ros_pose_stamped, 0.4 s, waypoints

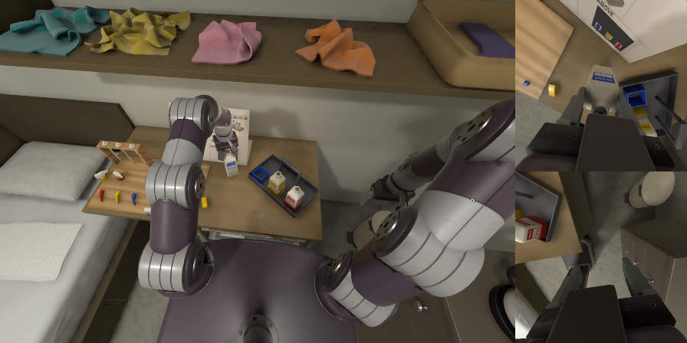R 333 -363 282, 0 0 -100, 0 -100 0, 75. L 556 204 187, 0 -1 -100, 43 -90 0, 55. Base. Camera 13 8 904, 55 6 -84, 11 -99 0
right_pose: {position: {x: 0.3329, y: -0.3629, z: 0.2820}, orientation: {x: -1.000, y: 0.001, z: 0.001, w: 0.001}}
right_gripper: {position: 0.0750}
left_pose: {position: {x: 0.5556, y: 0.2040, z: 0.1868}, orientation: {x: 0.975, y: 0.220, z: -0.002, w: 0.002}}
left_gripper: {position: 0.0550}
base: {forward: 0.0000, left: 0.0000, turn_left: 0.000}

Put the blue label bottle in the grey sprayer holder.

right_pose: {position: {x: 0.3329, y: -0.3634, z: 0.2818}, orientation: {x: -1.000, y: 0.001, z: 0.001, w: 0.001}}
left_pose: {position: {x: 0.5557, y: 0.1275, z: 0.2138}, orientation: {x: 0.946, y: 0.324, z: -0.002, w: 0.000}}
left_gripper: {position: 0.0452}
